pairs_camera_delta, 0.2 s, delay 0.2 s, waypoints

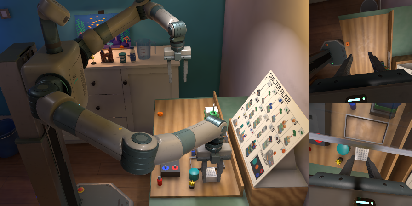R 231 306 1176, 6 85 52, 100 -7 0, 46. L 117 -119 1470, 5 85 52, 100 -4 -3, 63. Base. Camera 1720, -5 -85 -52

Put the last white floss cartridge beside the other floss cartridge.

R: position x=-1 y=-21 z=-12 rotation rx=-0.2 ry=-0.1 rz=+0.0 grip=-4 | L: position x=+0 y=+0 z=+0 | base forward=+0 left=+0 turn_left=+0.0
